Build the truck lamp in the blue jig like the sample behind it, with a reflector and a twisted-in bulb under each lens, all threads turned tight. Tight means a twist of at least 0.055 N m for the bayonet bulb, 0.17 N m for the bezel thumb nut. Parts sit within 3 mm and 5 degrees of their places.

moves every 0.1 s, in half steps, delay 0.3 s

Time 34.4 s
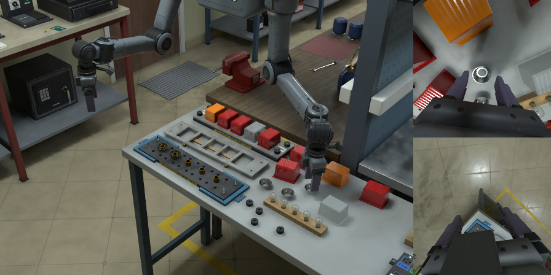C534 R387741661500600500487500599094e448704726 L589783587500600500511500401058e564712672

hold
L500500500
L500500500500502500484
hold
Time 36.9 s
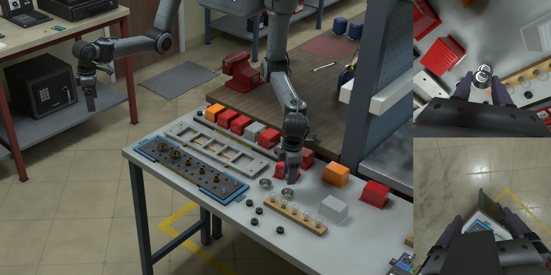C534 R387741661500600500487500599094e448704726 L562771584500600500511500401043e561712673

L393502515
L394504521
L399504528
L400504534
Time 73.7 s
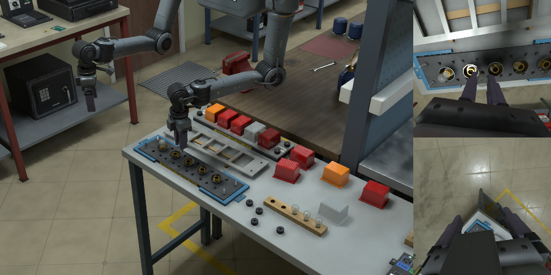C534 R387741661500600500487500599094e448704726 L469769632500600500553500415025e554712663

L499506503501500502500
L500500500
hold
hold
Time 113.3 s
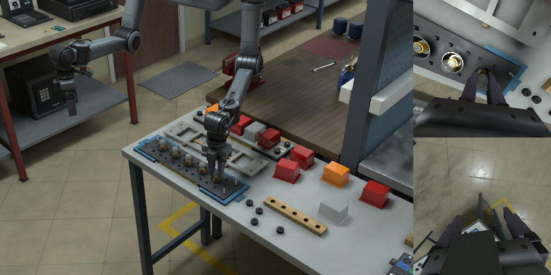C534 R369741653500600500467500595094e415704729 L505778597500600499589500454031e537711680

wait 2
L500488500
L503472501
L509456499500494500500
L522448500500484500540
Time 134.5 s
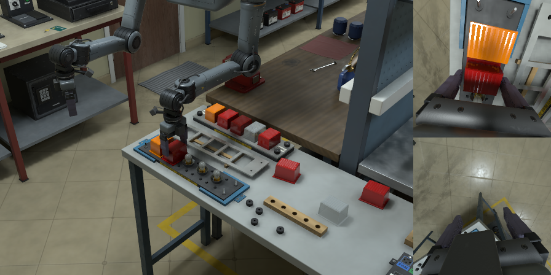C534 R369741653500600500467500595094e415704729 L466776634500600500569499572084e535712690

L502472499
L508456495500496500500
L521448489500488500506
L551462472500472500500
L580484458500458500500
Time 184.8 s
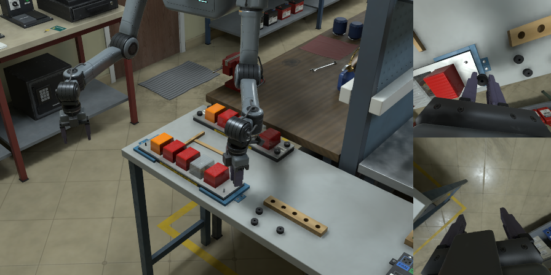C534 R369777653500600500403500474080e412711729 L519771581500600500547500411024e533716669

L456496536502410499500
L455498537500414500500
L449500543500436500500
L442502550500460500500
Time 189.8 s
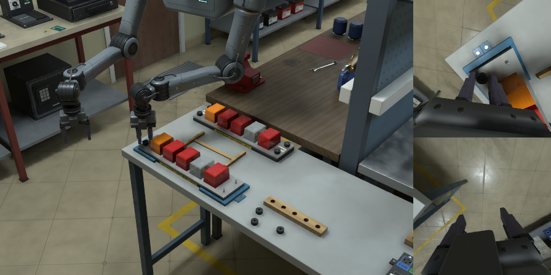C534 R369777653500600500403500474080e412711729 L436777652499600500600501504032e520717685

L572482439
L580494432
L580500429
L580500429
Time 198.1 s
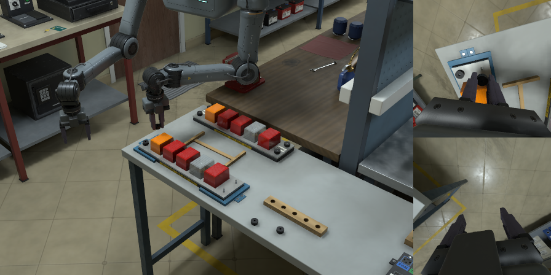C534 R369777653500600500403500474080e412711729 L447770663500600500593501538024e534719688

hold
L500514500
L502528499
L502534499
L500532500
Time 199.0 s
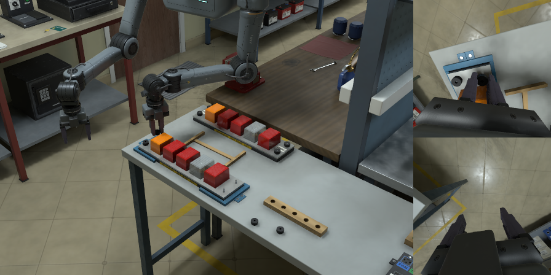C534 R369777653500600500403500474080e412711729 L447778663499600500593501538024e533719690

L498510501
hold
hold
L500502500500500500510
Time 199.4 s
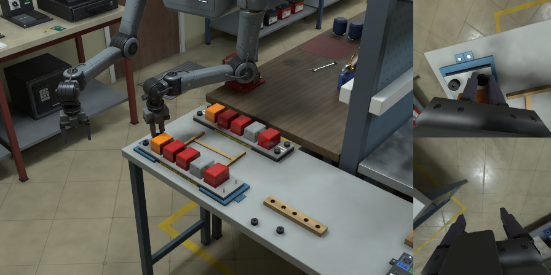C534 R369777653500600500403500474080e412711729 L447781663499600500593501538024e532719691

L500502500500500500508
hold
hold
hold
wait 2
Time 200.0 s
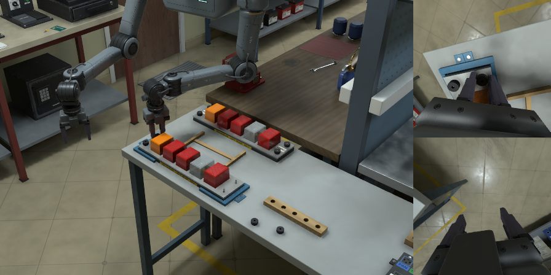C534 R369777653500600500403500474080e412711729 L447782663499600500593501538032e532719691

hold
L499488498
L500472500
L500454500
L500442500
L500450500
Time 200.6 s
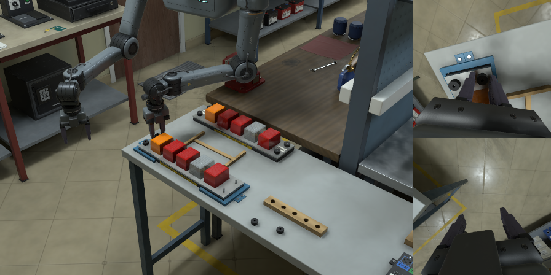C534 R369777653500600500403500474080e412711729 L447779663499600500593501538032e533719691

L500468500
L500484500
hold
hold
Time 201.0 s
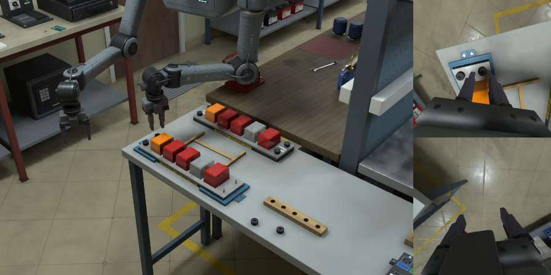C534 R369777653500600500403500474080e412711729 L447769663499600500593501538032e534719688

hold
B501504498
B502516494
B505530488
B507543482
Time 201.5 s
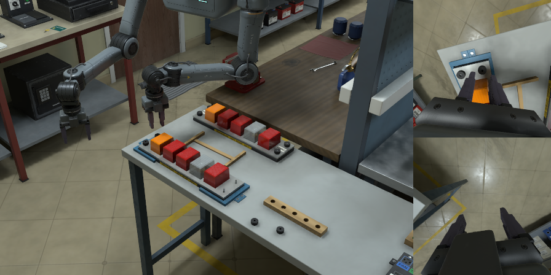C534 R369777653500600500403500474080e412711729 L447768663499600500593501538032e534719687

B509551479
B509553478
B509548480
B507538484
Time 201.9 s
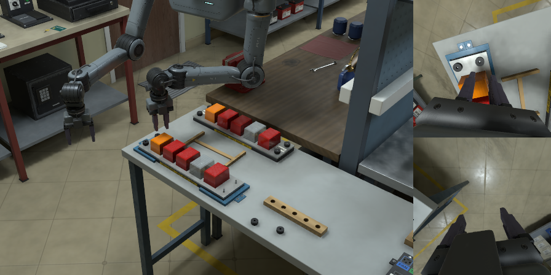C534 R377777648500600500402500478080e425711721 L455768655499600500594501534032e544719673

R495500503 B504524490
B501509496
hold
hold
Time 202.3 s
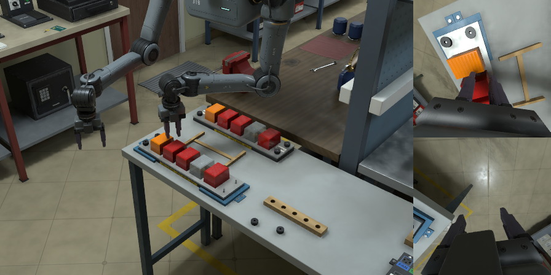C534 R387777641500600500401500484080e437711713 L465768643499600500596501529032e554719659

hold
hold
hold
hold
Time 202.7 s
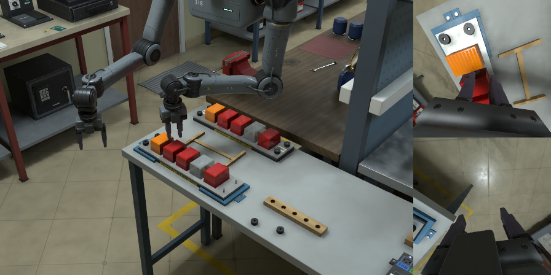C534 R387777642499600500401500484080e437711713 L465768644499600500596501528032e554719659

L508500490500500500506
L518500476
L533500455
L547500436
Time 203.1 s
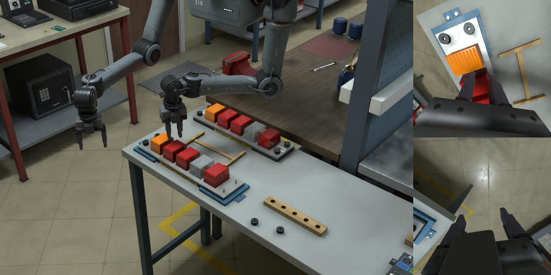C534 R387777641500600500401500484080e437711713 L465768644499600500596501528032e555719659

L557500422
L561500415
L565500413
L565502413
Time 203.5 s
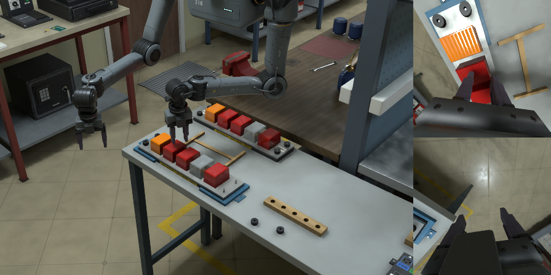C534 R387777641500600500401500484080e437711713 L474768632499600500596501528038e560719660

L564500411
L562500412
L562500412
L562500412
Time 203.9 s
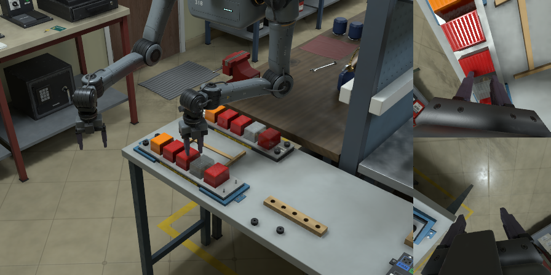C534 R387777641500600500401500484080e437711713 L488768613499600500596501528038e563720662

L564500411
L564500411
L565504413
L565510413
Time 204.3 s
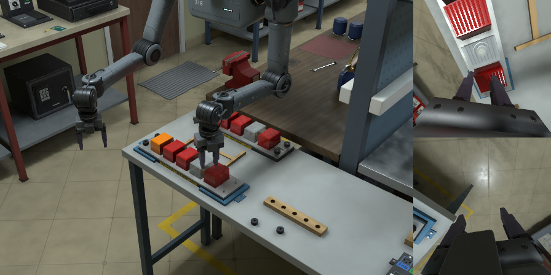C534 R387777641500600500401500484080e437711713 L502768593499600500596501528038e561720660

L563518414
L560524413
L561526415
L561528417
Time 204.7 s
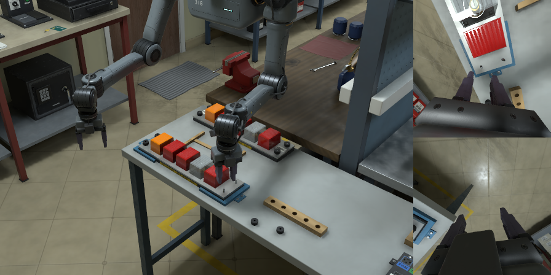C534 R387777641500600500401500484080e437711713 L516770573499600500596501528038e556719653

L555532424
L547532436
L530530459
L516524477
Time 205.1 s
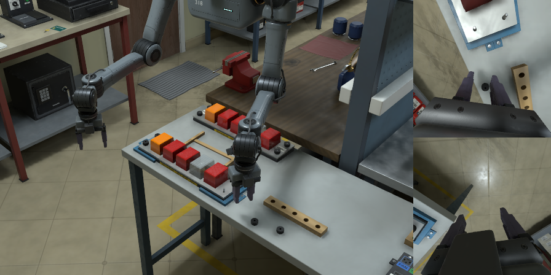C534 R387777641500600500401500484080e437711713 L529776555499600500596501528038e554716640

L505514492
hold
hold
hold
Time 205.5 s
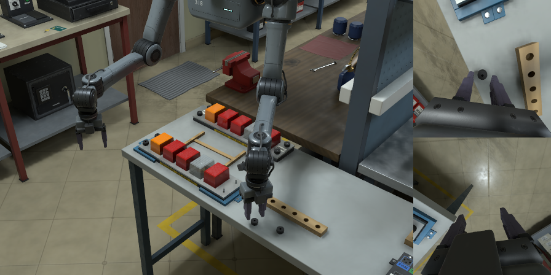C534 R387777641500600500401500484080e437711713 L535782547499600500596501528038e553714634

hold
hold
L501500502
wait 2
L498500501
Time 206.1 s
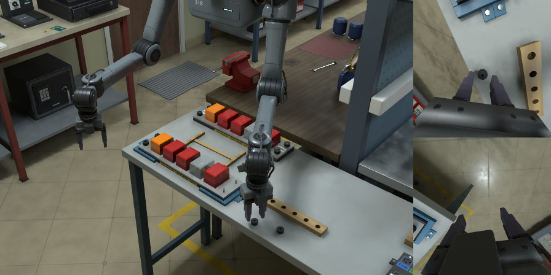C534 R387777641500600500401500484080e437711713 L535782547499600500596501528038e554714635

hold
hold
L500514500
L502526499
L502530499
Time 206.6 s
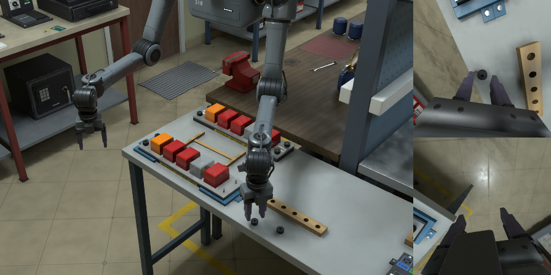C534 R387777641500600500401500484080e437711713 L535782547499600500596501528038e554714635

L500526500
L500516500
hold
hold
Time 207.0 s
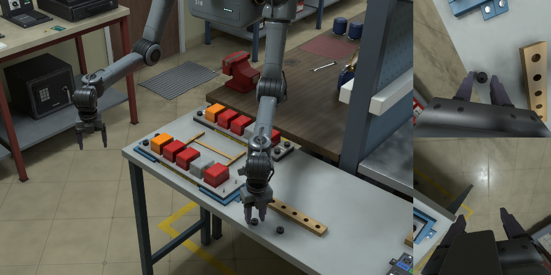C534 R387777641500600500401500484080e437711713 L535787547499600500596501528038e553714634

L501498502500500500482
L501500502
hold
hold
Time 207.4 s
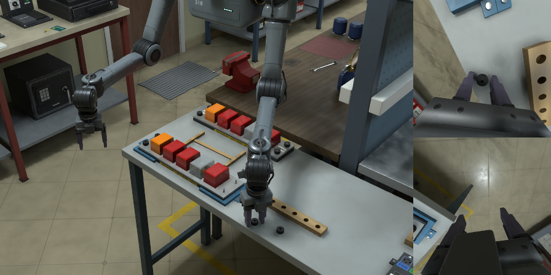C534 R387777641500600500401500484080e437711713 L535789547499600500596501528038e553714634

hold
hold
hold
hold
hold
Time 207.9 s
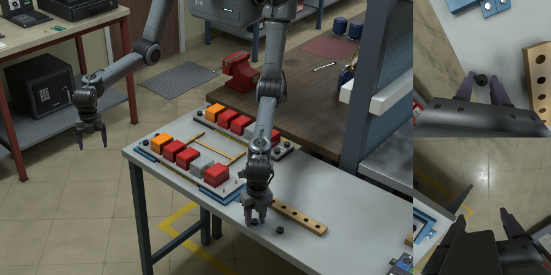C534 R387777641500600500401500484080e437711713 L535789547499600500596501528037e553714634

hold
L500500500500500500495
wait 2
L498488501
L496472505
L484456520
L471446540
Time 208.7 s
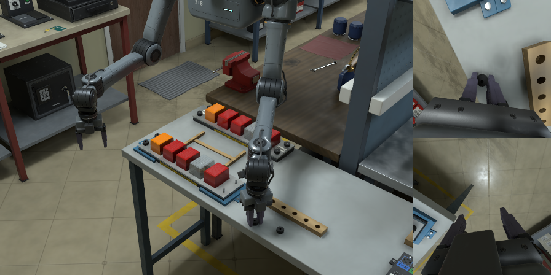C534 R387777641500600500401500484080e437711713 L535788547499600500596501528024e553714634

L455452563
L444462579
L440466587
L441466586
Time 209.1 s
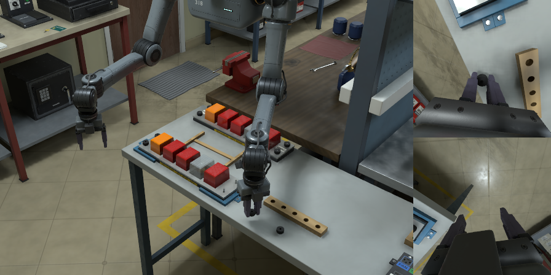C534 R387777641500600500401500484080e437711713 L531778553499600499596501528024e554717643

L444474579
L449482569
L466498546
L483510525
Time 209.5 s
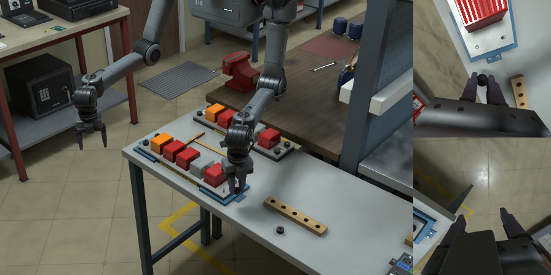C534 R387777641500600500401500484080e437711713 L518771572500600499596501528024e558719654

L492510510
hold
hold
hold
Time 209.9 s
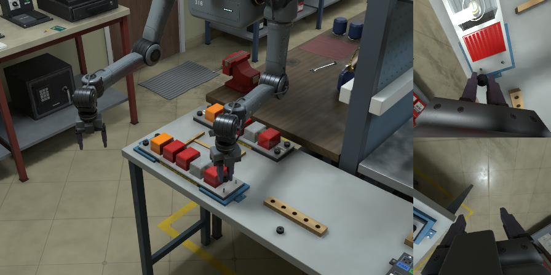C534 R387777641500600500401500484080e437711713 L512770581499600500596501528024e559719658

L502514499
L499528498
L499534498
L499532496
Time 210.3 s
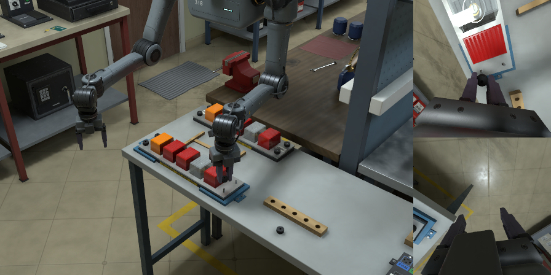C534 R387777641500600500401500484080e437711713 L512772581499600500596501528024e559719658

L501524497
L500516500
L498516501
L500518500
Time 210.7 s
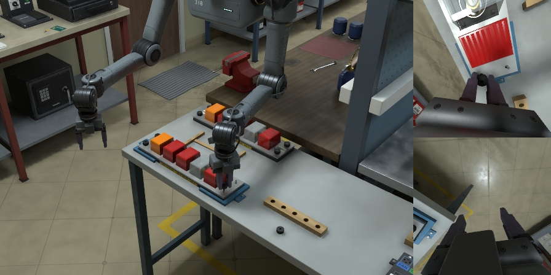C534 R387777641500600500401500484080e437711713 L511779580499600500596501528024e557719658

L500510500
hold
hold
L500502500500500500510
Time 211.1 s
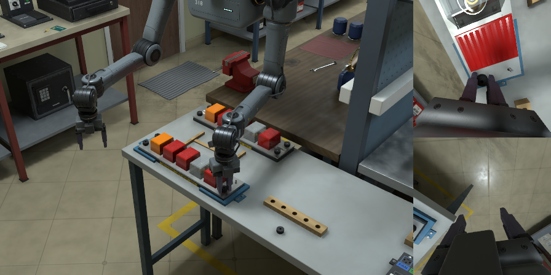C534 R387777641500600500401500484080e437711713 L511781580499600500596501528024e557719658

L500502500500500500508
hold
hold
hold
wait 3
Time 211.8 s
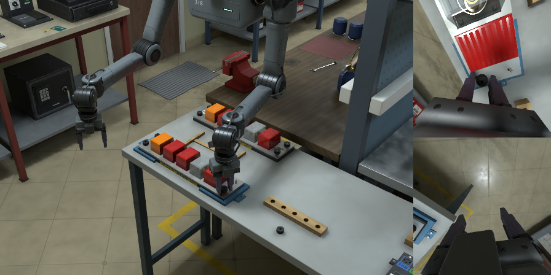C534 R387777641500600500401500484080e437711713 L511782580499600500596501528032e557719658

L500488500
L500476500
L502462499
L504450495500500500506
L522454479
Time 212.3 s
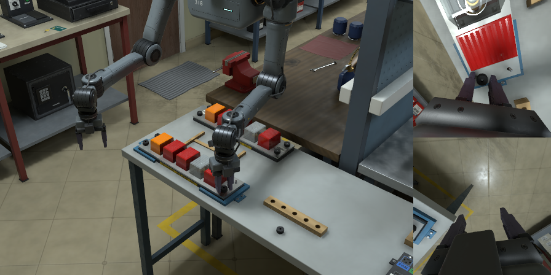C534 R387777641500600500401500484080e437711713 L511779580499600500596501528032e557719658

L542466458
L558488443
L567508435
L572516431
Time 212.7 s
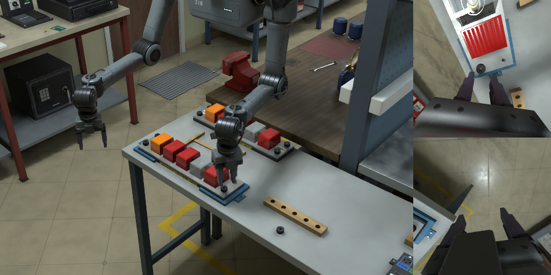C534 R387777641500600500401500484080e437711713 L516770576499600500596501528038e558719656

L573518429
L573518429
L571516430
L571516430
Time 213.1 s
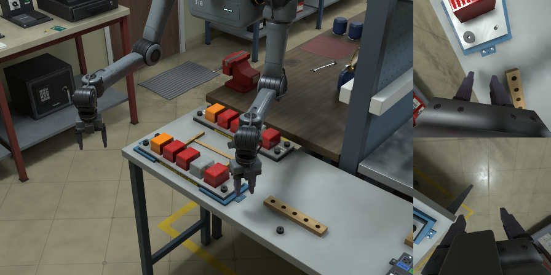C534 R387777641500600500401500484080e437711713 L531773561499600500596501528038e556718648

L570518431
L563522440
L552524452
L533524469
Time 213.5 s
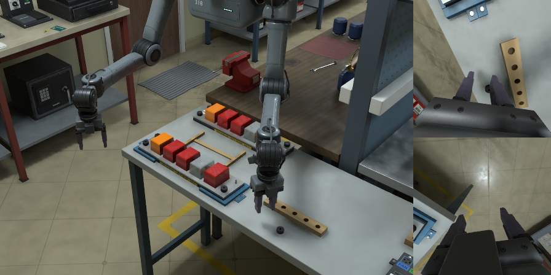C534 R387777641500600500401500484080e437711713 L547777545499600500596501528038e557714635

L515520483
L506514494
hold
hold
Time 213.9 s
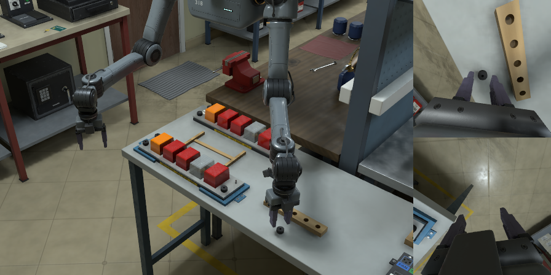C534 R387777641500600500401500484080e437711713 L555782537499600500596501528038e558711626

hold
L500512500
L502524499
L502528499
L500526500
